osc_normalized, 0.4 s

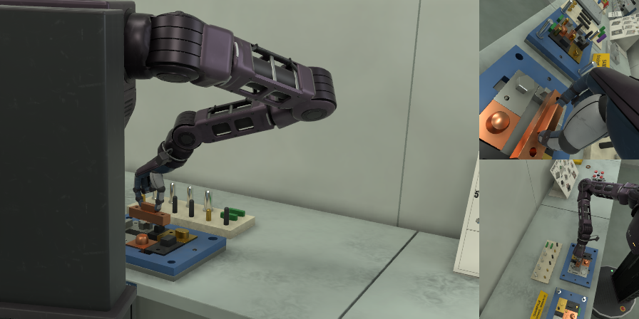R 343 -47 927, 1 0 -100, 44 90 0, 21, tips 14 16 104, 13 62 105, 5 38 53, -9 35 47, -18 35 43. Base. Camera -949 -392 1371, 96 11 -25, 13 -99 3

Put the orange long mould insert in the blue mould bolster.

[0.001, 0.067, -0.091, -0.005, 0.001, 0.086, 0.87, 0.000, 0.000, 0.000, 0.000, 0.000, 0.000, 0.000, 0.000, 0.000, 0.000, 0.000, 0.000, 0.000, 0.000, 0.000, 0.000, 0.000, 0.000]
